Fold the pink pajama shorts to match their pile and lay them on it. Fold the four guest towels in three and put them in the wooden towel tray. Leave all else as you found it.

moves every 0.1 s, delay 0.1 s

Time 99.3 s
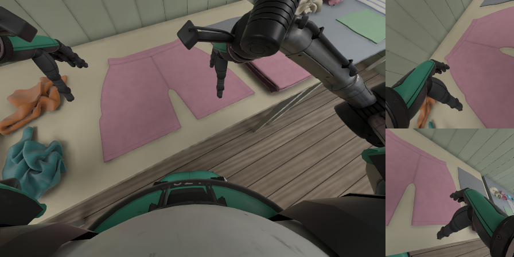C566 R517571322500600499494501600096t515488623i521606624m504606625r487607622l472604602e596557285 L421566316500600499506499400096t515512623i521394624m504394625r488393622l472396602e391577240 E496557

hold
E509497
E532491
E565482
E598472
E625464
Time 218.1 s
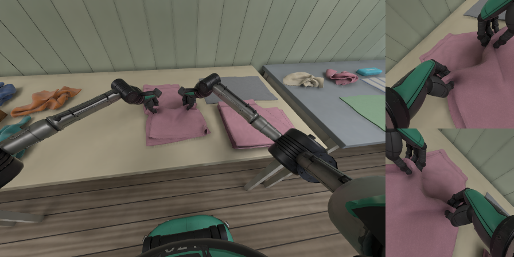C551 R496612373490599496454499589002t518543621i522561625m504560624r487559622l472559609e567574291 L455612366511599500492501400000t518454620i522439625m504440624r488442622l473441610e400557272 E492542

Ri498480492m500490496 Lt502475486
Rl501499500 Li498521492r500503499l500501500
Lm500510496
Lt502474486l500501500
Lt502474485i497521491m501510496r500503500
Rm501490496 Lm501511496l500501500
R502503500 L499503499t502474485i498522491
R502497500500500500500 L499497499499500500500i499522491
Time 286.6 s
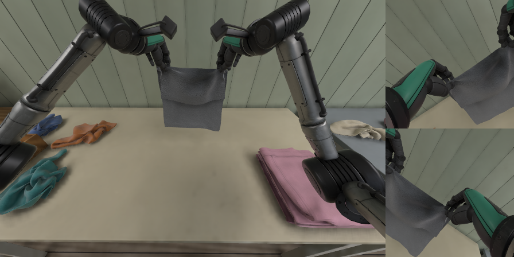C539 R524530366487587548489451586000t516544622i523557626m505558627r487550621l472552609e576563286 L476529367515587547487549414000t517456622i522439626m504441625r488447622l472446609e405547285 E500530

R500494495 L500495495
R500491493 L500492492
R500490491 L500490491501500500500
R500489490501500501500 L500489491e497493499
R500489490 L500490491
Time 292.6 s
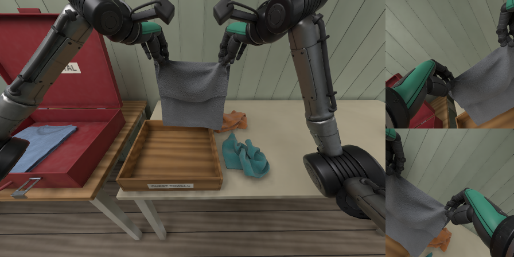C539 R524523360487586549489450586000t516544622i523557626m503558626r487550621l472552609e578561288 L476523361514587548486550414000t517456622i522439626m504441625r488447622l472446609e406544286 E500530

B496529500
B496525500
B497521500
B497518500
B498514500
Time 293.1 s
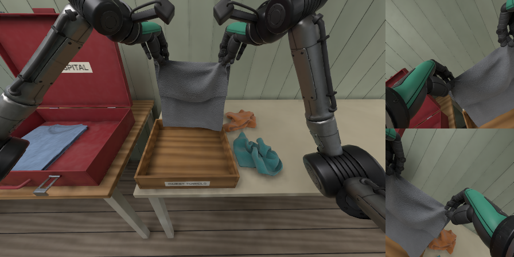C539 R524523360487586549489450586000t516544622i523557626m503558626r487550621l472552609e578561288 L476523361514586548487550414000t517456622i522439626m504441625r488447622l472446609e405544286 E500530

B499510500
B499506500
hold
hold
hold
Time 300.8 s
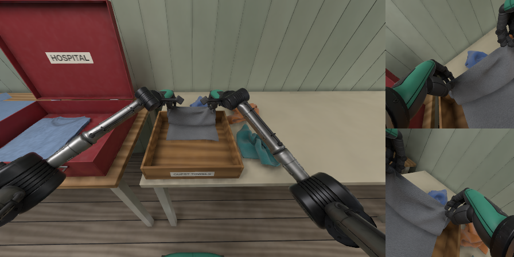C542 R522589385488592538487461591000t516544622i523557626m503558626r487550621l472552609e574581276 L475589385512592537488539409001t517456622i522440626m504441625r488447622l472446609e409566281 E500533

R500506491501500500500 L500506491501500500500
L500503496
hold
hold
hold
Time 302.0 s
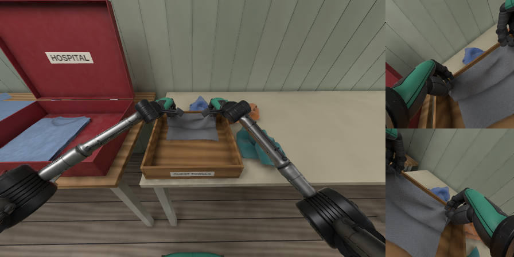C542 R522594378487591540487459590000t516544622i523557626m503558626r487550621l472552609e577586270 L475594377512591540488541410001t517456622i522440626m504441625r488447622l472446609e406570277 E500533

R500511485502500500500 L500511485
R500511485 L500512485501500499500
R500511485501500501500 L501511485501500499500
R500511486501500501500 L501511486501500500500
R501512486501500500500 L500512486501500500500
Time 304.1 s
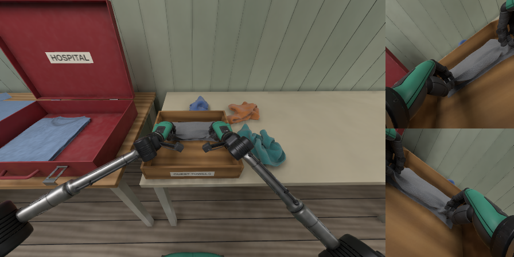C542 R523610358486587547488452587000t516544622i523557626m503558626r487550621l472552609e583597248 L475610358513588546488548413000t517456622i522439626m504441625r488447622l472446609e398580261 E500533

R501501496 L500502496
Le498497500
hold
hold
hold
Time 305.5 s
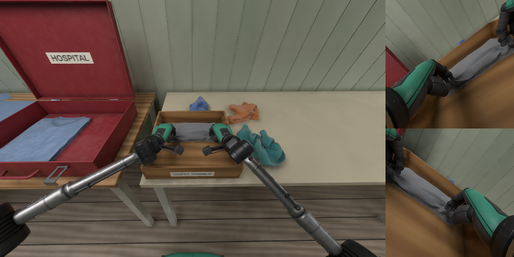C542 R523611356486587547488451586000t516544622i523557626m503558626r487550621l472552609e583598246 L475611356513587547488548413000t517456622i522439626m504441625r488447622l472446609e397580260 E500533

Rt501510495i498492496m501498497r500509501l499508501 Lt500491495i498509496m500502498r499493500l499492501
Rt500488501i499506499m501508499r500517501l500515501 Lt499512502i499496499m500493500r500486500l499487501
Rt500480502i500511499m501511499r501514500l501517500 Lt498519502i499492499m500490500r500489499l500489500
Rt500478502i500512499m500510499r501509499 Lt498521502i500491500m500490500r500491500l501493499
Rt499487501i500508500m500505500r500505499l501506499 Lt499513501i500494500m500495500r500495500l501494499
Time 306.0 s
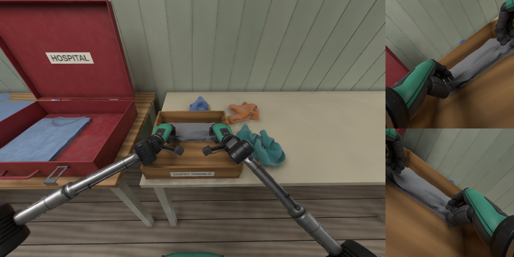C542 R523611356486587547488451586013t516536623i521563625m504565625r487565622l472566610e583598246 L475611356513587547488549413014t516465623i521436625m504435625r488435622l471434610e397580260 E500533

Rt500496500i500502500 Lt500504500i500498500m500499500
Ri500499501
Li500501500
Rt500504500i500501500r500496500l500496500 Lt500499500
Rt500509499i500498499m500498500
Rt501511498i500496499m500497499l500496500
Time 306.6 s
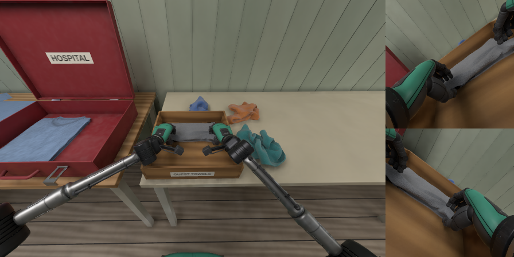C542 R523611356486587547488451586030t515524624i521569626m504570625r487569621l473571609e583598246 L475611356513587547488549413030t515476624i521431625m504430625r487430622l472428609e397580260 E500533

Ri500497499r500498500
Rt500502500i500499500r500498500l500498500
R500497498499500500500t499498500i500501500r500499500l500499500 L500497498499500500500t500505500i500495500m500495500r500495500l500495500
R500492495498500500500t499493502i500504501m500503501r500504500l500504500 L500491496498500500500
R500485493496500499500t499488502i500506501m500506501r500509500l500509500e507494507 L500485494497500500500
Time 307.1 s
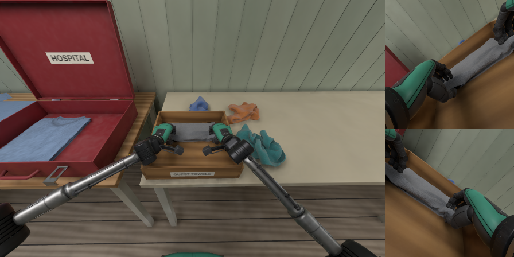C542 R523610356486587547488452587018t516533623i521567625m504567624r487564621l473566609e583598246 L475611356513588547488548413032t515477624i521430625m504429625r487429622l472427609e397580260 E500533

R500479492495500499500t500488502i500506501m500507501r500510500l500510500 L499480492495500500500
R500475493494500499500t500492500i500504500 L498476492494500501500
R500475494494500499500t500496500 L498474494494501501500
R502474496494500499500 L498474496494501501500
R503474497494500499500 L497475496494500501500
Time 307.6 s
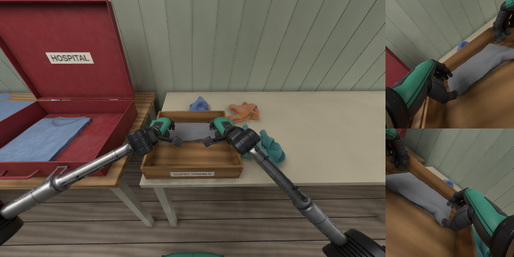C542 R523600352487591539487459591039t515520624i521574625m504574625r487575621l472577609e585594251 L475600352513591539487541410040t515481624i521426625m504426625r487425622l472423609e395575263 E500533

R504474497494499499500 L497474496494500501500
R504474497494499499500 L496474497494500501500e497485509
R505473498494500499500 L495473498495500500500e497484509
R506473498494500499500 L494473498495500500500
R507474499494500499500 L493473499494500501500
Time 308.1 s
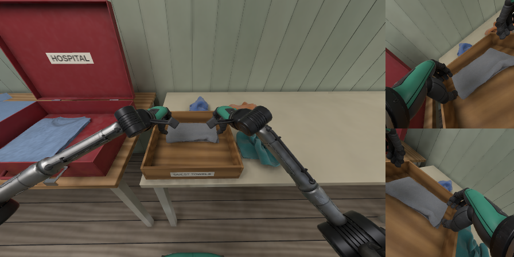C542 R525587351489595529486469594040t515519625i521574625m504574625r487575621l472577609e585589260 L473587350512595530487531406040t515481624i521426625m504426625r487425622l472423609e393568267 E500533

R508473500495500499500 L492472499494500501500
R508476500495500500500 L493475499495500501500
R506481500496500500500 L495482499496500500500
R504488500 L497489500
R502495500499500499500 L499495500499500500500
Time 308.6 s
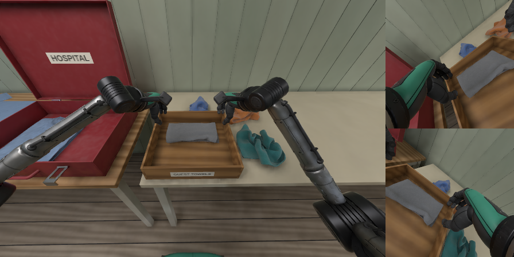C542 R529574350489597520486478597040t515519625i521574625m504574625r487575621l472577609e585583268 L469575350510597521487522403040t515481624i521426625m504426625r487425622l472423609e393562271 E500533

hold
hold
hold
B500497499
B502490497
B504479494
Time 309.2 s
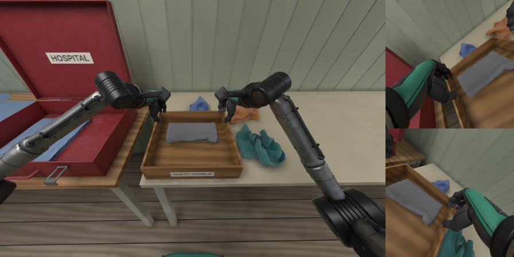C542 R529573350490598520486479597040t515519625i521574625m504574625r487575621l472577609e585583269 L469573350510597520487521403040t515481624i521426625m504426625r487425622l472423609e394561271 E500533

B507467490
B508456486
B510447484
B511441482
B512436481
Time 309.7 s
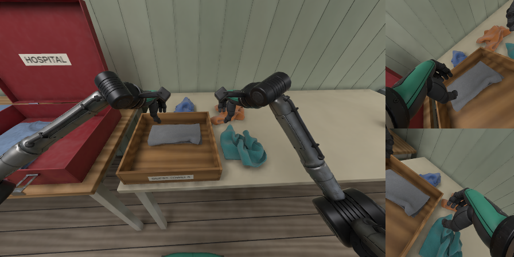C542 R529573350490598520486479597040t515519625i521574625m504574625r487575621l472577609e585583269 L469573350511597520487521403040t515481624i521426625m504426625r487425622l472423609e394562271 E500533

B511434479
B512433479
B512435480
B511439482
L498500500 B510446483
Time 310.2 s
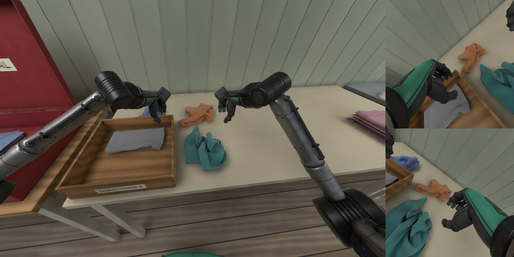C542 R529573350490598520486479597040t515519625i521574625m504574625r487575621l472577609e584583269 L469573350510597520487521403040t515481624i521426625m504426625r487425622l472423609e393561271 E500533

B509454486
B507463489
R497499499 B504474492
B502487496
hold
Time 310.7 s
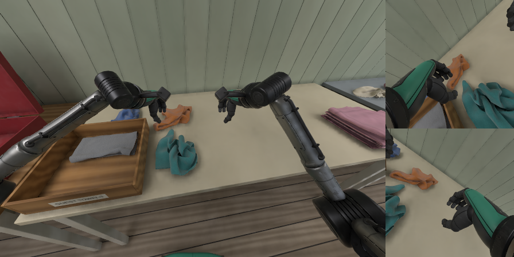C542 R529574350490598519486479597040t515519625i521574625m504574625r487575621l472577609e583583268 L468573350510597520487521403040t515481624i521426625m504426625r487425622l472423609e392561271 E500533

hold
hold
hold
hold
hold
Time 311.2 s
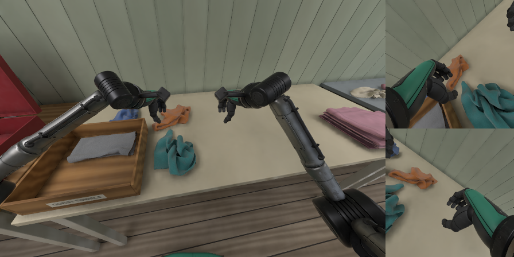C542 R529573350490598520486479597040t515519625i521574625m504574625r487575621l472577609e585583269 L469573350510597520487521403040t515481624i521426625m504426625r487425622l472423609e393561271 E500533

hold
hold
hold
hold
E503502
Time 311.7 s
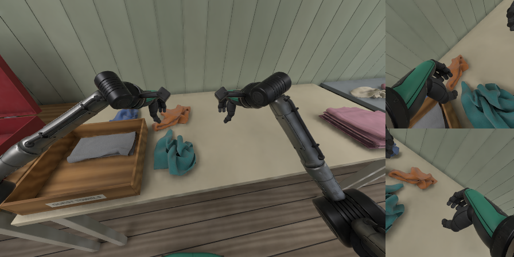C542 R529573350490598520486479597040t515519625i521574625m504574625r487575621l472577609e585583269 L469573350510597520487521403040t515481624i521426625m504426625r487425622l472423609e393561271 E500533

E517513
E538528
E551538
E544533
hold
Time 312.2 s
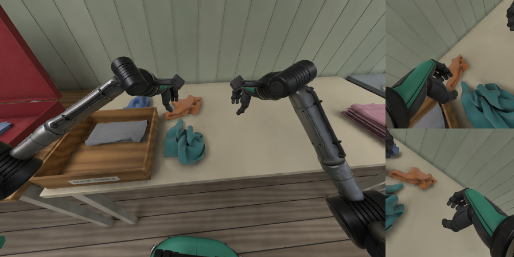C546 R543571347493598521497479598040t515519625i521574625m504574625r487575621l472577609e589581260 L483572353513597519476521405040t515481624i521426625m504426625r487425622l472423609e399560284 E507538

hold
hold
hold
hold
hold
R496500497500499500500 L499500503500504501500t500501500i500498500m500499500r500498500l500498500
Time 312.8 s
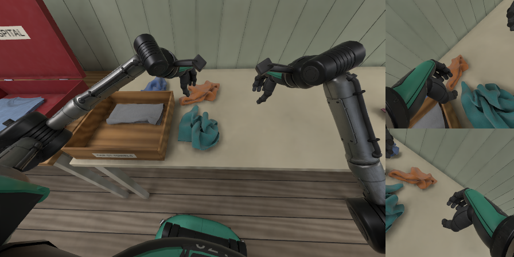C550 R554570343494598521506479598040t515519625i521574625m504574625r487575621l472577609e591579252 L495570355514597518467521408040t515481624i521426625m504426625r487425622l472423609e405558294 E512542

R491500495499498500500t500496500i500504500m500504500r500504500l500504500 L499500507499508501500t500506500i500494500m500494500r500494500l501495500
R486500493498496499500 L498501511499511502500
R483501491498495499500 L498502513498514502500l500496500
R481502490498495499500 L499502513498515502500
R480502491498495499500 L499503513499515502500
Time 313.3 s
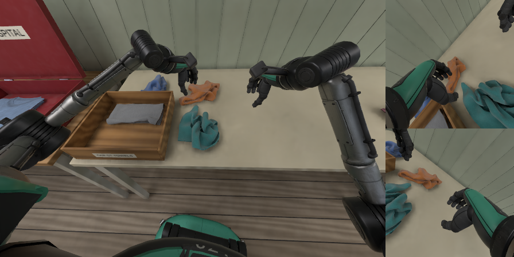C550 R548570339494598519500481598047t515516625i521578625m504578625r487579621l472581609e590580253 L494571360514598512450518415051t515486624i521420625m504420625r487420622l473418609e405557294 E512542

R480502492498496499500 L499504512499516503500
R479503492497495499500 L500505512498516503500
R478504493497495500500 L500505511498516502500
R478504494498495500500 L500506510499515502500
R477504494498495499500 L500506510499515503500
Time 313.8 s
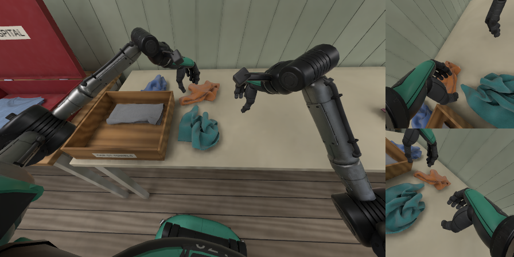C550 R537572335494599514492486599047t515515625i521578625m504578625r487579621l472581609e587580255 L494574366512599505427512432051t515486624i521420625m504420625r487419622l472417609e408556296 E512542

R477504495498495499500 L500507509499516503500
R477505496498495499500 L501507507498516503500
R476506497498495499500 L501507507499515502500
R474506498498495499500 L501508506500515502500
R471506498498495499500 L502509506500516502500
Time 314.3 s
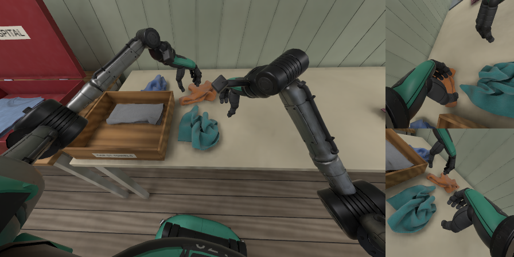C550 R524575333495599510482490598047t515515625i521578625m504578625r487579621l472581609e581581259 L494578370508600500411507455051t515486624i521420625m504420625r487419622l472417609e414555300 E512542

R469506499498495499500 L503509506500516502500
R468507499498495499500 L504510505501516502500
R466508499498495499500e490491513 L504511505501516502500
R465509499498495499500e497483516 L505512504501516502500
R467511500498495499500e500480517 L505513504501515502500
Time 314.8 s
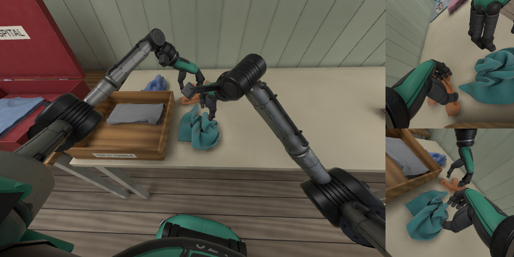C550 R507579333497600505473494596048t515515625i521578625m504578625r487579621l472581609e574579264 L496583373504600499401504483051t515486624i521420625m504420625r487419622l472417609e423554304 E512542

R468512500498495499500e497482516 L505515503501515502500
R471514500498495499500e491489512 L505515503501516502500
R473515500498495499500 L504517503501516502500
R478517500498495499500 L503518502501515501500
R482520500499495499500 L502520500501513501500
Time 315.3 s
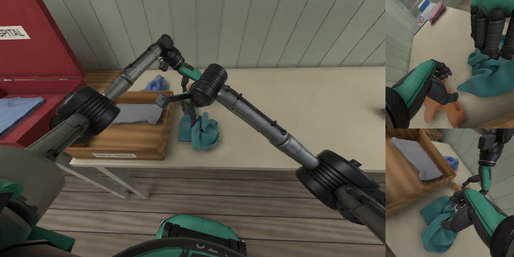C550 R492587333500600501465499593048t515515625i521578625m504578625r487579621l472581609e570572272 L498592374501600500401501512051t515486624i521420625m504420625r487419622l472417609e435552307 E512542

R486529501 L501525500500508501500
R490537503 L501529500
R493535503 L500526500
R496526502 L500519500
R498514501 L500510500
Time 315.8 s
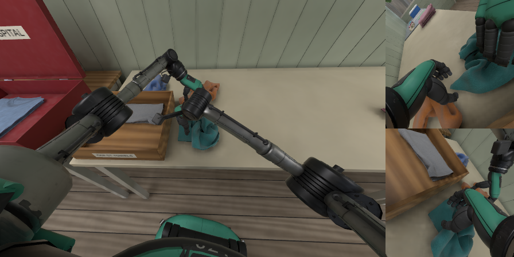C550 R486602334500600500461500592048t515515625i521578625m504578625r487579621l472581609e566577269 L498604374500600500402500522051t515486624i521420625m504420625r487419622l472417609e443553307 E512542

hold
hold
hold
R500500500
R500504500 L500504499
R500509500499500500500 L500508499
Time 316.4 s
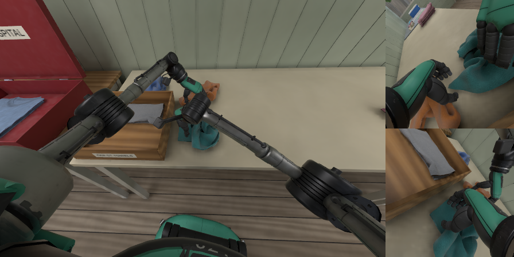C550 R486605334500600501461500592048t515515625i521578625m504578625r487579621l472581609e566578268 L498606375500600500402500522051t515486624i521420625m504420625r487419622l472417609e444553307 E512542

R500514500 L500513499
R500516500 L500514499
R500515500 L500513499501500501500
R500511500 L500510499
R500507500 L500507499
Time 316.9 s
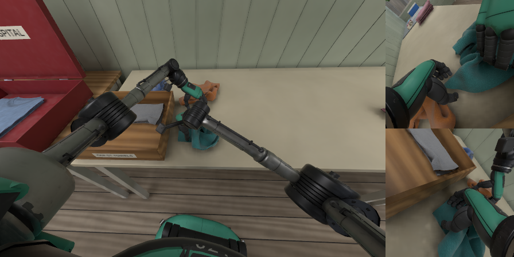C550 R486612334500600500461500592048t515515625i521578625m504578625r487579621l472581609e566580267 L498613374500600500402500522051t515486624i521420625m504420625r487419622l472417609e445555307 E512542

hold
Ri500501500m500501500
R501504500 Li500499501
Rt501501500 Lt501500501i500498501
R500503500
hold
Rt501503500i500498501m500498501r500497500l500497500 L500503500t501497500i500501500m500503500r500503500l500503500
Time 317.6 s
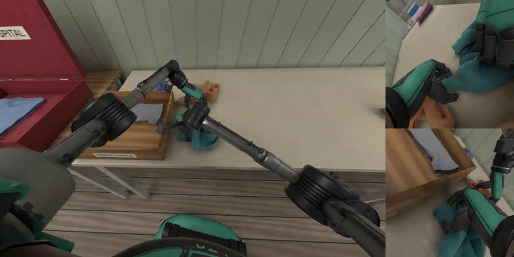C550 R486612335500600500461500592048t514515624i521578625m504578625r487579621l472581609e566580267 L499613374500600501402500521051t514487625i521421626m504420625r487419622l472417609e445556307 E512542

Rt501507499i500497500m500499500r500494500l500494500 Lt501490499i500505500
Rt502519497i500491499m500496499 Lt502478496i500511498m500505499r500502500
R501503500t503530493i500484497m500492498r500496500l500496500 L499503500t502472493i500516497m500507498
Rt503529491i500483496m500490498r500497500l500497500 Lt502480495i500515497m500508499r500508500l500508500
Rt501517494m500491499r500494500l500495500 Lt499514503i500495501m500500501r500503500l500503500
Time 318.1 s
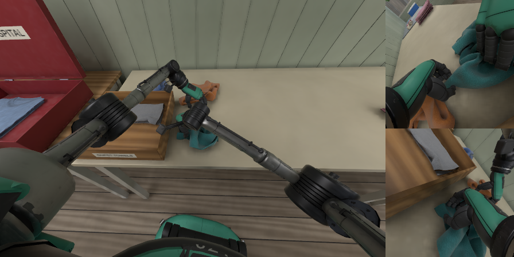C550 R486613335500600500461500592016t517538620i521567624m504572624r487573621l472574609e566580267 L499613374500600501402500521018t516463620i521433623m504427624r487422622l472420609e445556307 E512542

R500500500500500500500t500501501i500495500r500493500l500493500 L500500500500500500500i500488503
Rt499499502m500496501r500493500l500493500 Lm500495502
Rt499500501i499495500m500497501r500495500 Lt499509501i500493501m500498501
Rt500504499i499494499m500496500r500495500l500495500 Lt500506500i500495500
Ri500494499m500496500r500496500 Lt500505501
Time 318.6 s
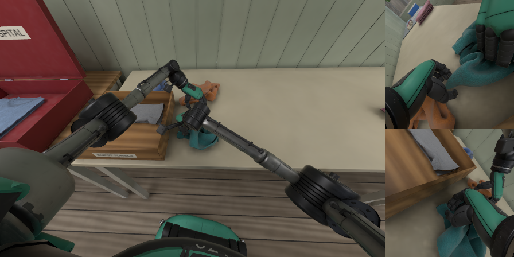C550 R486612335500600500461500592003t517544619i521561624m504564624r487564621l472566609e566580266 L499613374500600501402500521039t515480624i521426625m504425626r487425622l472423609e445556307 E512542

Rr500497500l500497500
Rt499500501i500496499r500497500l500498500
Rt499497502i500498500r500497500l500498500 Lt500502500i500502500
Rt499494503i500499500m500501501l501498500 Li500503500
Rr500498500l501498500 Lt500501500
Rt499495502
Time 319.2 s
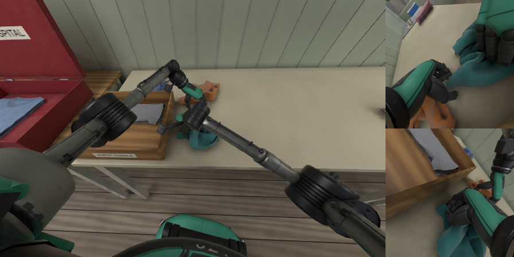C550 R486612335500600500461500592005t516541622i521560625m504561624r487559622l472561609e566580267 L499613374500600501402500522042t515482624i521424625m504425626r487425622l472423609e445556307 E512542

Rt499496501r500498500l500498500 Li500501500
Rt499496501i500500501 Lt500499500i500503500m500503500r500503500l500503500
Rt499496501r501500500l500501500 L499501500t500495499m500502499
R500502500t499497502m500500501r500502500l500503500 Lt501479495i500510498m500506498r500505500l500505500
Rt500500501i500499499r500499500l500499500 Lt503465489i500518495m500509497r500504500
Rt501513496i500493497m500497499 Lt504465486i499520494m500511497
